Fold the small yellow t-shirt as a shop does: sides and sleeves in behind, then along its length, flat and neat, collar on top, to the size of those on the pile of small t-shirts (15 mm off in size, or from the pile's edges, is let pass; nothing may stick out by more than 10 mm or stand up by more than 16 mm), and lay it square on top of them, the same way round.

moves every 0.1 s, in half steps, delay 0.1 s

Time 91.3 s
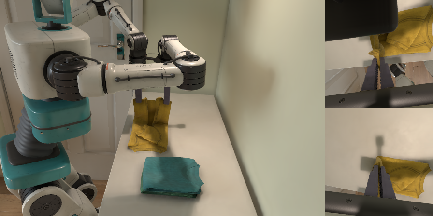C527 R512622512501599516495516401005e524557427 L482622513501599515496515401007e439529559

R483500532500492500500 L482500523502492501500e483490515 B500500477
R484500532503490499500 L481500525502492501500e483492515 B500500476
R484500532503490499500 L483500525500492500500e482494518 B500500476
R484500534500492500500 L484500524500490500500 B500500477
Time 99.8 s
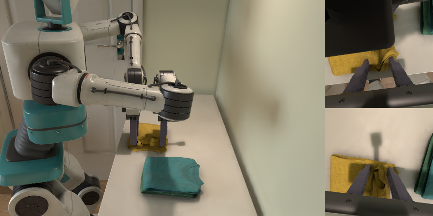C527 R509650478500600500499500400042e513569404 L481650478500600500499500400051e468547544

R500500478 L500500478
R500500478 L500502478
R501500481 L499502480
R501500483500500500503 L499500482
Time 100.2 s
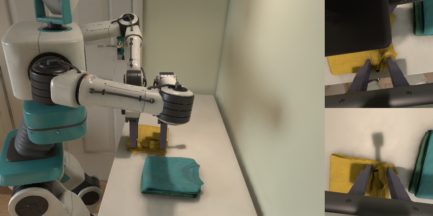C527 R509650473500600500499500400042e513569399 L480650473500600500499500400042e469548539

R501500483 L501500483500500500503
R499502482 L501500483e503496482
R501502483 L501500483
R500500485500500500497 L500500485
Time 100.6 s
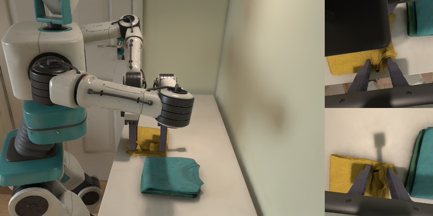C527 R509650469500600500499500400046e513569395 L480650470500600500498500400041e470549536

R500500485 L498500484
R501500483 L500500485
R501502483500500500496 L501502483
R500502485500500500508 L501502483
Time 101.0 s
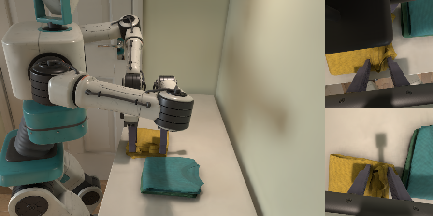C527 R509650466500600500499500400045e512569392 L480650466500600500499500400044e471549533

R499500487500500500503 L500500485
R499500487 L500500489
R500500489 L499500491
R500500494 L500500494
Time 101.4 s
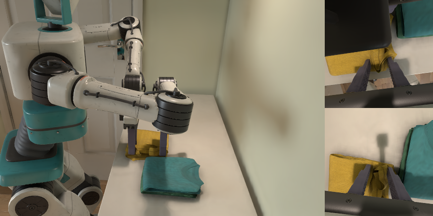C527 R509650463500600500499500400045e511569388 L480650463500600500499500400044e471550530

R499500497
hold
hold
hold
R500502500504500500500 L500502500504500500500
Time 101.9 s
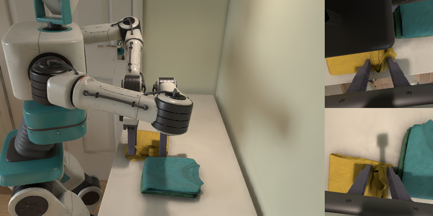C527 R509650462500600500499500400045e511569388 L480650462500600500499500400044e471550529

R500502500511500500500 L500502500512500498500
R501504498517500501500 L500502500518500499500
R500504500520500499500 L500504500520500499500e504512454
R500502500513500499500 L500504500513500501500e505536483
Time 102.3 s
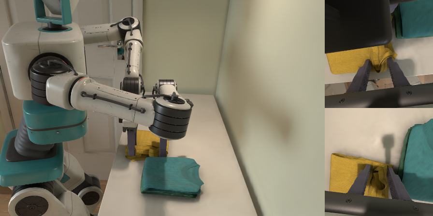C527 R509650462500600508499508400045e509570383 L480650462501600508499508400044e472550524

Le504556510
R501500503502500501500 Le502562520
Le501578524
Le499604530
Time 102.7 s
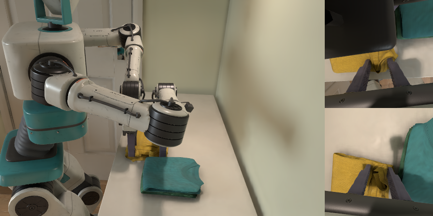C527 R509651462501599514499514401045e508570378 L480651462500599513499513401044e472555522

R500502500502500501500e498500499 L500500500504500500500e498614525
R500504500511500500500e490500476 L500502500513500499500e497628507
R500506500518500499500 L500506504518498499500e495570476
R499504497518500499500 L501504498516500498500
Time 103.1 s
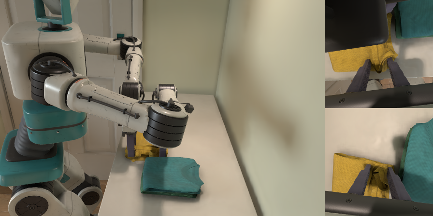C527 R509651462500598517499517402045e507570376 L480651462500598517498517402044e472570524

R500502500513500501505 L501502498509500499506
R501504503504500502500 L501502503502500501500
R500504504497500501510 L500502504496500500510
R500504504494500500500 L500502506494500500500
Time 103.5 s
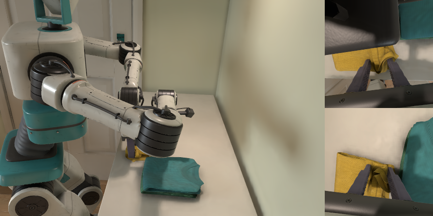C527 R509651462500596527499527404049e504571371 L480651462500597525499525403044e472572519

R500506504494500500504 L500502504496500500504
R500504504496500500500 L500500504496500500500
R501504503496500500504 L500502504496500500504
R500504504 L500502506
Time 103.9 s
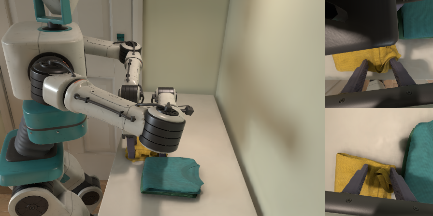C527 R509651463501597523499523403058e506571374 L480651463501598521499521402058e472572523

R500504504497500501504 L500500504497500501504
R500504506497500501500 L500500504496500500500
R500504506496500500505 L500502504496500500505
L500502506
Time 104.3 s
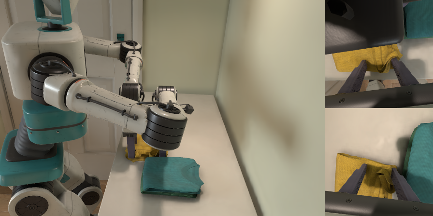C527 R509651464500598520499520402066e507571377 L480651464500598518499518402066e472573526

R501504503497500501500
L501500503500500500500
hold
R499502502
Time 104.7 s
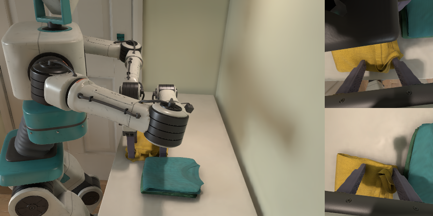C527 R509651465500598518499518402071e508571379 L480652465500599517499517401071e472573527

hold
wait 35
R499504502 L500502500498500499500
R499504502497500501500 L500502500496500500500
R499506502496500500500 L500502500496500500500
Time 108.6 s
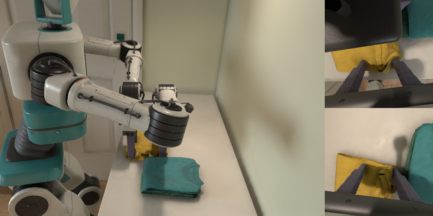C527 R509651465500598518499518402071e508571379 L480652465501599516499516401071e472573528

R500506500494500500500 L500504500496500500500
R500506500496500500500 L500504500494500500500
R499506502496500500500
L500502500497500501500
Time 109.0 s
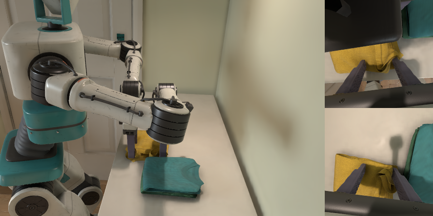C527 R509652465500599514499514401071e509571382 L480652465501599512499512401071e471573531

R500504500
hold
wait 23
R499504502499500502504 L501502503498500499503
R500504504497500501508 L500502504498500499507
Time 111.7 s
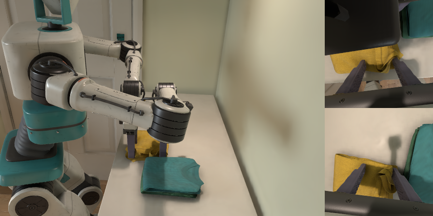C527 R509652465501599513499513401071e509571382 L480652465500599511498511401071e471574531

R500504506 L500502506497500501500
R500504506498500499511 L500502506497500501511
R500504506497500501500 L500502504497500501500
R500504504497500501515 L500502504497500501505
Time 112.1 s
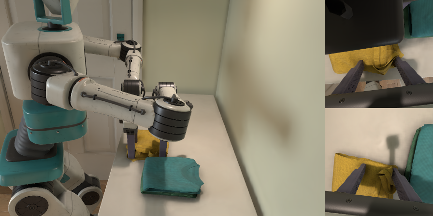C527 R509652466501599511499511401071e510571385 L480652466500600509498509400081e471574534

R500504504 L500502504498500499500
R501504503498500499500 L500502504498500499500
R499504502
hold
